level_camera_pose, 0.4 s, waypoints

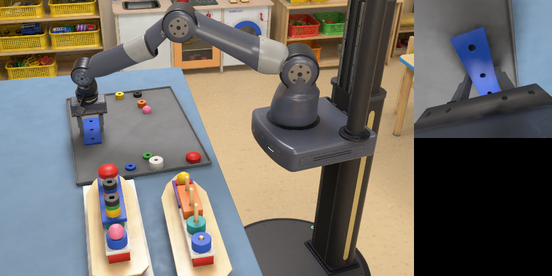R -381 846 1484, -4 98 17, -97 0 -24, 54. Base. Camera 865, 0 51 86, 100 0 0
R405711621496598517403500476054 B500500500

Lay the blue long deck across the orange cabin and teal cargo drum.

R405708621496598517403500476042
